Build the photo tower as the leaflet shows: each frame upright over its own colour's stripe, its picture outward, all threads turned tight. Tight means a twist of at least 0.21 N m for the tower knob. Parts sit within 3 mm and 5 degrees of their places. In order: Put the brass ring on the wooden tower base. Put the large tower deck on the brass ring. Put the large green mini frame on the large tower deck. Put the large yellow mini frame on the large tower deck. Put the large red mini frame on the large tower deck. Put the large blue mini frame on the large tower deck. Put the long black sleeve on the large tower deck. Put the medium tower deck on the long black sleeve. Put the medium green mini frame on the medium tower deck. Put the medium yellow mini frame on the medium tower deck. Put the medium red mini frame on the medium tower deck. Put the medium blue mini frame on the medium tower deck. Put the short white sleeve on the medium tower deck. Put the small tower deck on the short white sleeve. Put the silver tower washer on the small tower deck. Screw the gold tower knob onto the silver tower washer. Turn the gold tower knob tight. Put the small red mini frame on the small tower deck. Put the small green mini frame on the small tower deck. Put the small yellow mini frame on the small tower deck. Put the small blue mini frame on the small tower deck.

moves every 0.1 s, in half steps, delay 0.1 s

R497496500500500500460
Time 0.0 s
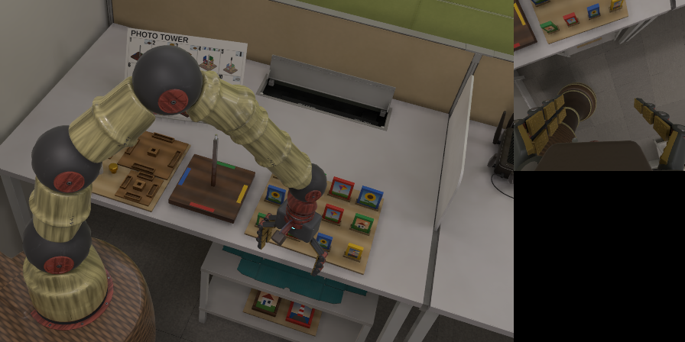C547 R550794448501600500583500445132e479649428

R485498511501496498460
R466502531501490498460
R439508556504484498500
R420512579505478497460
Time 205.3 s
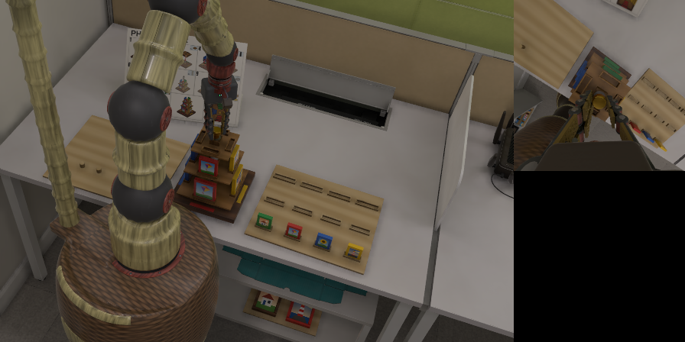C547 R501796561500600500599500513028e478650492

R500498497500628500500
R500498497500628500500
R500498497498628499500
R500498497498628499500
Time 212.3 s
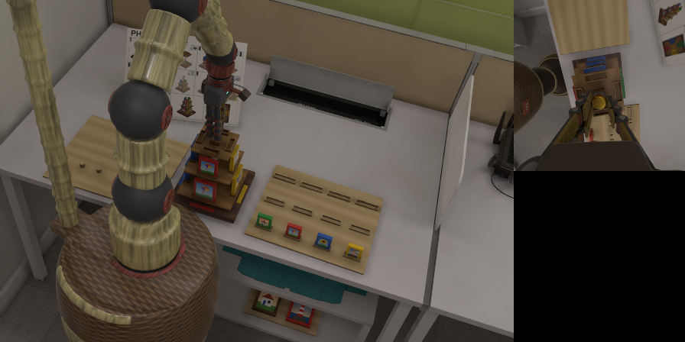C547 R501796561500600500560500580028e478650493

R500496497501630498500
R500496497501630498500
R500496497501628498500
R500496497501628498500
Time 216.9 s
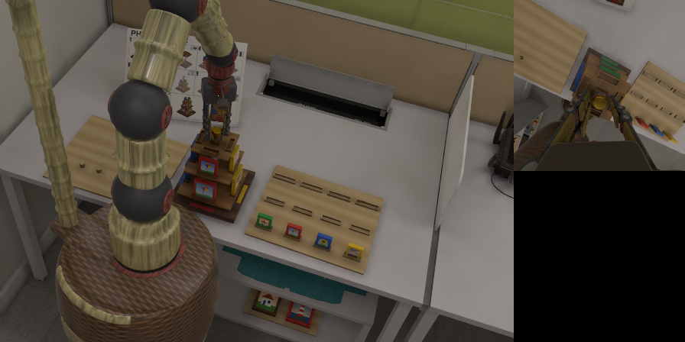C547 R501796561500600500590500543038e478650493

R501496496500372500500
R500496497502372501500
R500496497502372501500
R500498497500372500500
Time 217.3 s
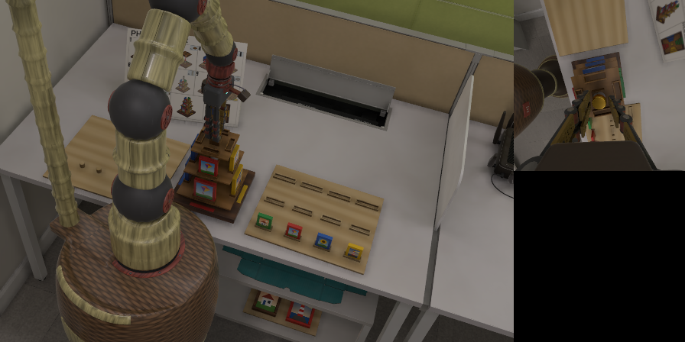C547 R501796561500600500523500597038e478650493

R500496497500372500500
R500498497500372500500
R501496498500372500500
R501496496500398500479
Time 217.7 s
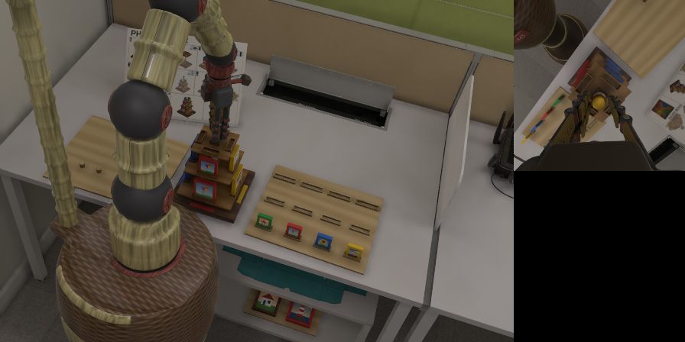C547 R501797561501600500438500578038e478650493

R500496497500446500500
hold
hold
hold
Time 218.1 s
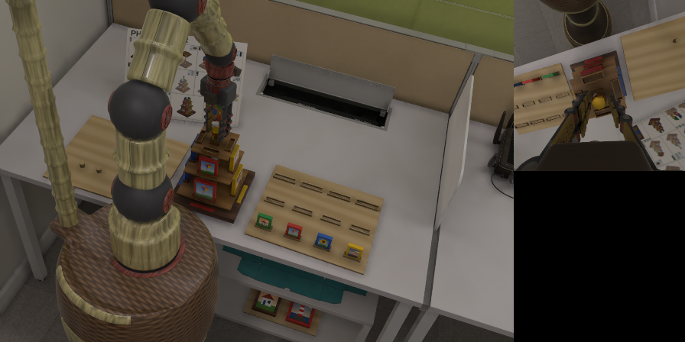C547 R501796561501600500415501552037e478650493

hold
hold
hold
hold
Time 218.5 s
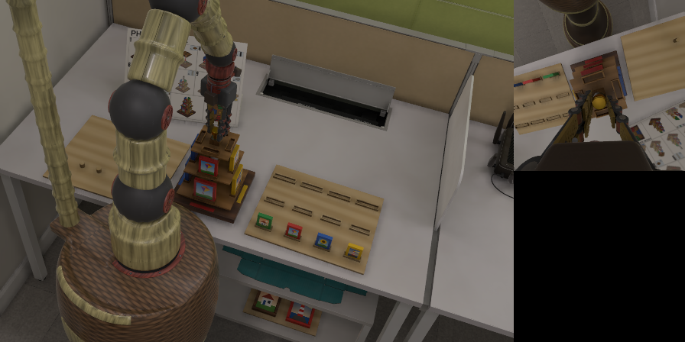C547 R501797561501600500415501552028e478650493

hold
R500496497500526500500
R500496497500574500500
R500496497502612501500
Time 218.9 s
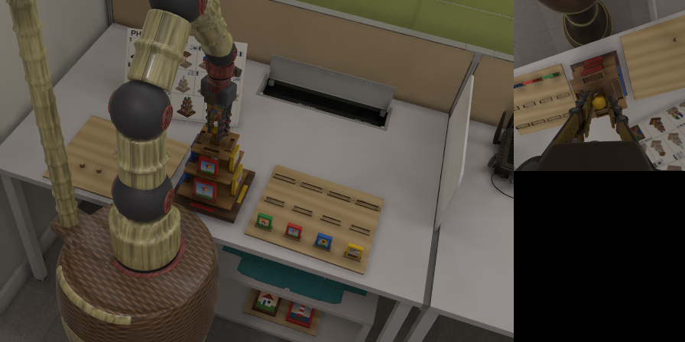C547 R501797561501600500422501562028e478650493

R500496497500628500500
R500496497500630500500
R500496497501628498500
R500496497501628498500
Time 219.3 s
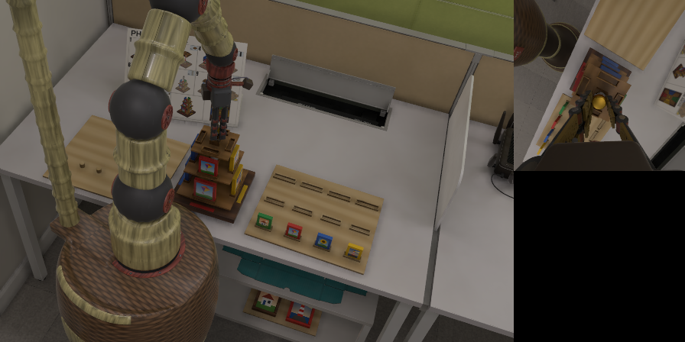C547 R501797561500600500498500600028e478650493

R500496497501628498500
R500496497503628500500
R500496497503628500500
R500496497501628498500
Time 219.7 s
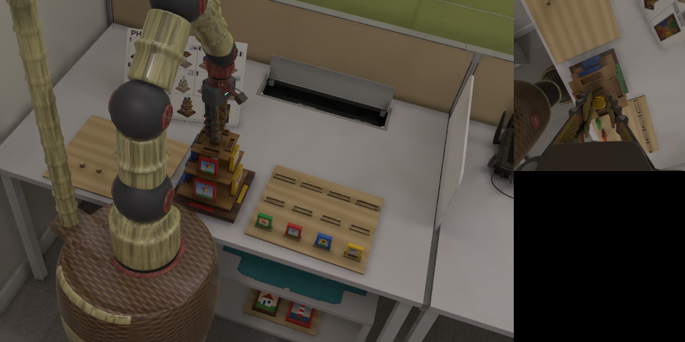C547 R501797561500600500576500565028e478650493

R500496497501628498500
R500496497501628498500
R500496497501630498500
R500496497501630498500
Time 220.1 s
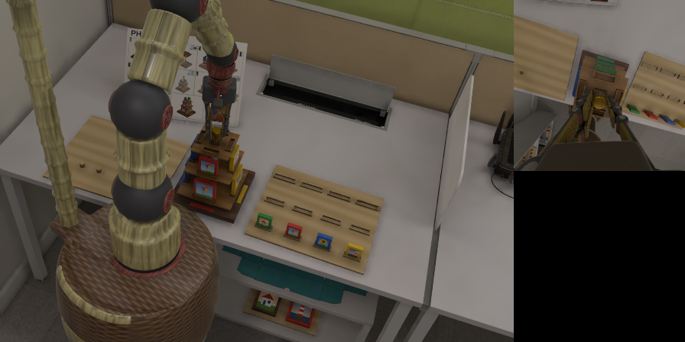C547 R501797561500600500598500481028e478650493

R500496497500628497500
R500496497500628497500
R500496497500628497500
R500496497500628500500
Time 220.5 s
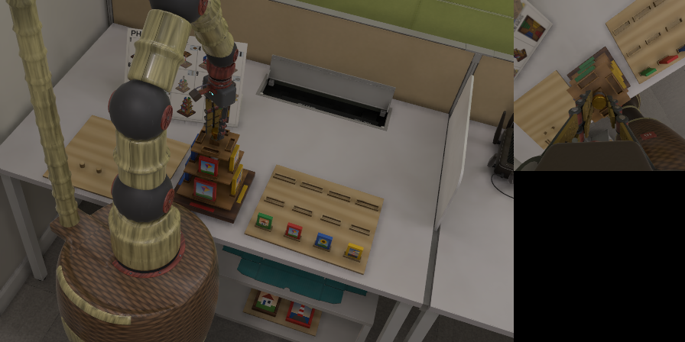C547 R501797561500600500546500411028e478650493

R500496497500628500500
R498496499500628500500
R498496499500628500500
R498496499500628500500
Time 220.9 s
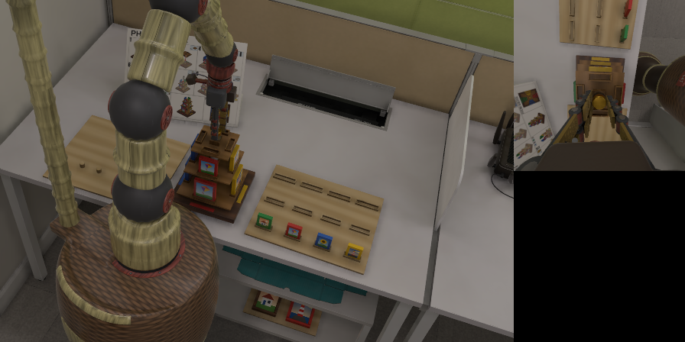C547 R501797561500600500459500409028e478650493

R498496499500628500500
R498496499500628500500
R498496499500628500500
R500496497500602500500
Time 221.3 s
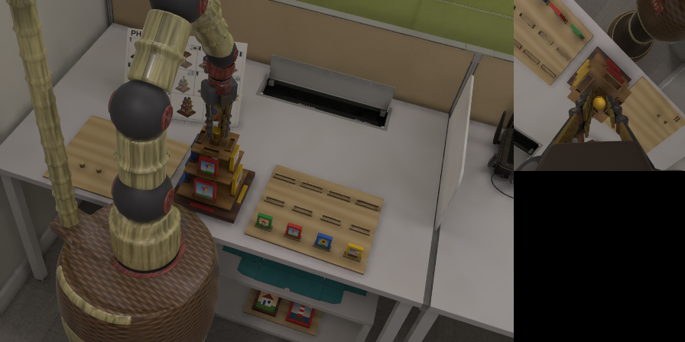C547 R501797561500600500403500474028e478650493

R500496497500556500500
hold
hold
hold
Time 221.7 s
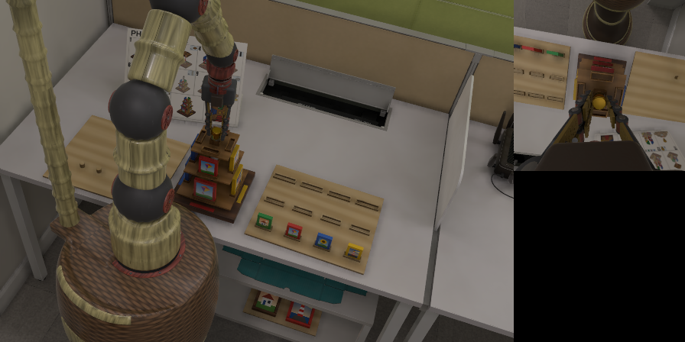C547 R501797561500600500401500510028e478650493

R500496497500498500510
R500496497500498500509
hold
hold
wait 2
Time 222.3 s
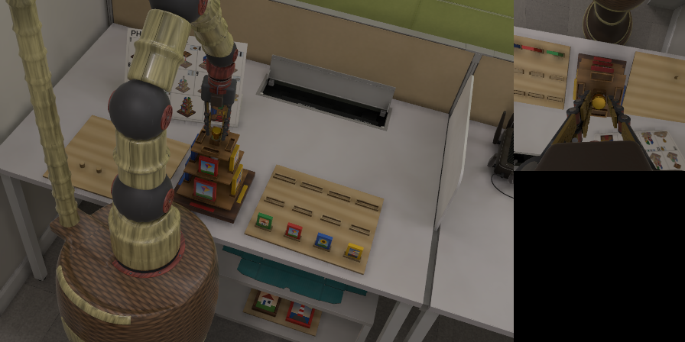C547 R501797561500600500400500510037e478650493

R501498498500474500500
R500498497500430500500
R500496497500394500500
R501496496500380500500
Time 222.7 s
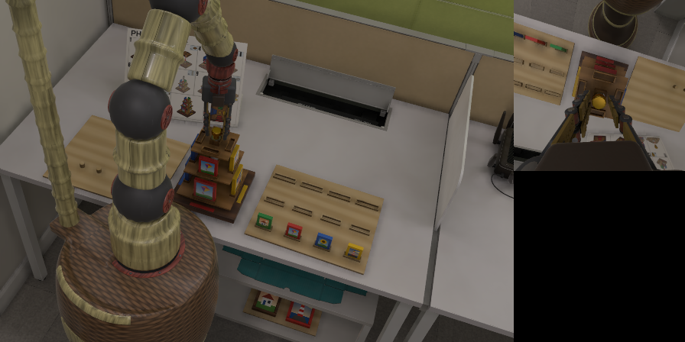C547 R501797561500600500402500479037e478650493

R501496496500378500500
R501498496500378500500
R500496497500378500500
R500496497499378502500
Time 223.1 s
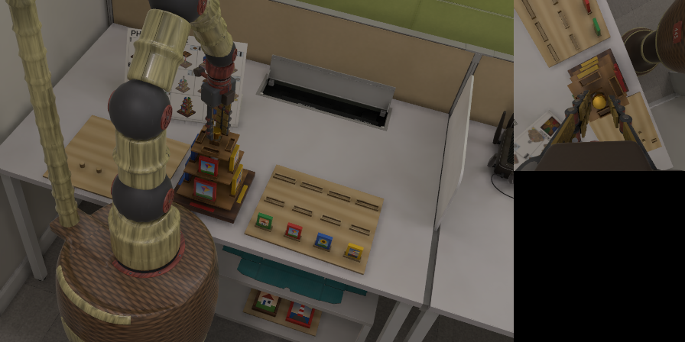C547 R501797561501600500451500413037e478650493

R501496496499378502500
R503498497500378503500
R503498497502378501500
R500496497500378500500
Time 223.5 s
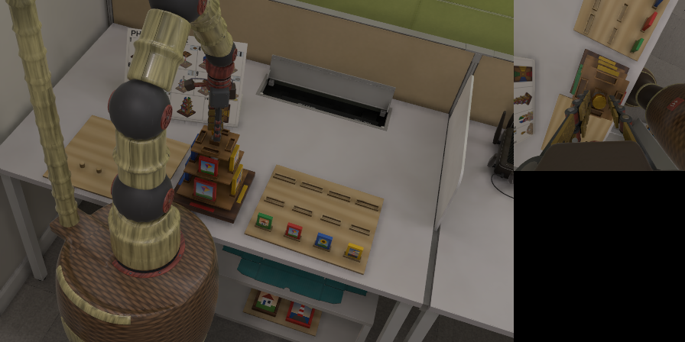C547 R501797561500600500534500406037e478650493

R500496497500378500500
R500496497500378500500
R503498497500378500500
R503498497500378500500
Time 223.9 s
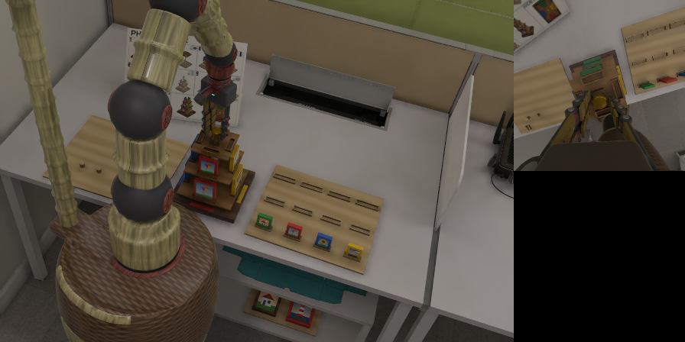C547 R501797561500600500593500464037e478650493

R501496498499378502500
R500496497499378502500
R500496497500378500500
R500498497502378501500
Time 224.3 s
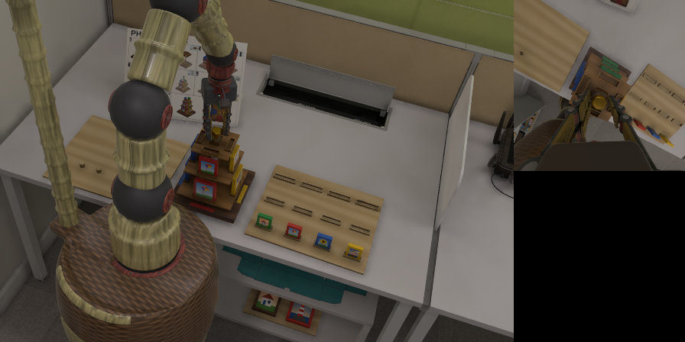C547 R501797561500600500588500547037e478650493

R501496498502378501500
R501496498500378500500
R500496497500378500500
R500498497500378500500
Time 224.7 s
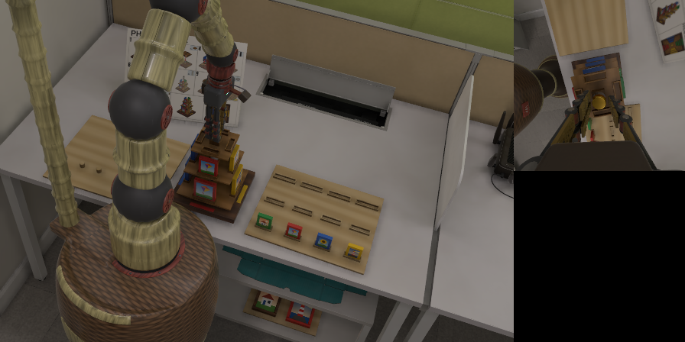C547 R501797561500600500523500597037e478650493

R500498497500404500480
R500496497500450500500
hold
hold
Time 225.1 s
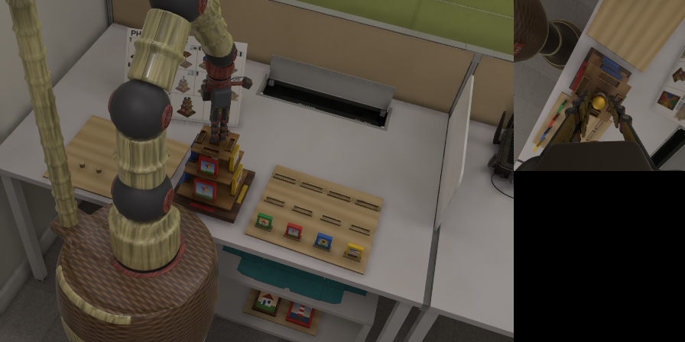C547 R501797561501600500469500595036e478650493

hold
hold
hold
hold
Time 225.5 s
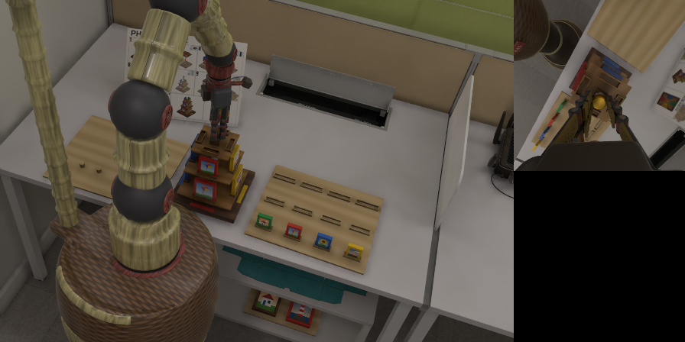C547 R501797561500600500469500595028e478650493

R501498498500526500500
R501498498500572500500
R501498498501608498500
R501498498501622498500
